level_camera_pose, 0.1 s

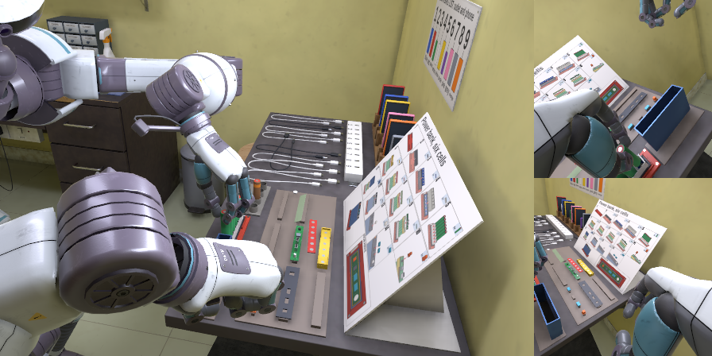R -33 409 369, -12 95 28, 93 1 36, 11, tips 24 36 133, 26 80 135, 9 54 92. L -69 473 677, 4 100 -1, -86 4 51, 8, tips 22 -43 153, 29 -72 154, 5 -71 154. Base. Camera 578, 2 50 87, 100 -4 0
R492602342488595528593501536011t500500500i500500500m500500500 L483618419504600499414504551008t500500500i500500500m500500500 B500500500

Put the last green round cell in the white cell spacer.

Rt500499500 L483618419504600499414504551000t502490497i500508497m501502500
